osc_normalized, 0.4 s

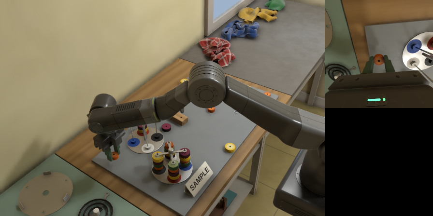R 713 315 63, 1 0 -100, 1 -100 0, 29. Base. Camera -3 862 983, 50 -59 -63, -79 -60 -6

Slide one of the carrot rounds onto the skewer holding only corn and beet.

[0.052, -0.390, 0.339, 0.000, 0.000, 0.000, 0.59, 0.000, 0.000, 0.000]
